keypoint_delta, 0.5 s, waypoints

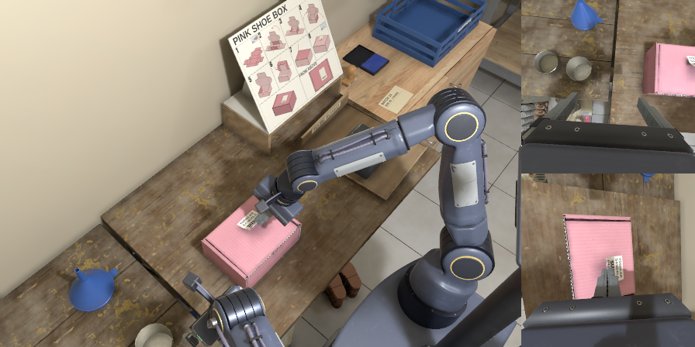R 3 985 580, -40 92 2, -70 -32 64, 0. L -103 944 322, -31 91 28, 67 0 74, 110. Base. Camera 1124, 0 81 59, 100 0 0

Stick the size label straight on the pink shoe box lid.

R507531492522510480480491518 L500500500 B500500500
